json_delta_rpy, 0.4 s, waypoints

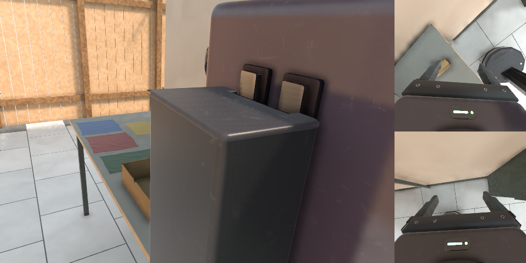R 521 -200 1004, 43 0 -90, 0 -100 0, 110. L 537 310 987, 17 -7 -98, -67 -74 -6, 92. Base. Camera -242 -196 1461, 47 81 -34, 88 -48 6

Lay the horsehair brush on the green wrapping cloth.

{"right": {"position": {"x": 0.1, "y": 0.4, "z": 0.0}, "rotation": {"roll": 0.0, "pitch": -0.1, "yaw": 0.0}}, "left": {"position": {"x": 7.8, "y": 71.8, "z": -24.4}, "rotation": {"roll": 3.9, "pitch": 8.5, "yaw": -22.0}, "grip": 0.79}, "base": {"forward": -0.2, "left": 0.0, "turn_left": 0.0}}
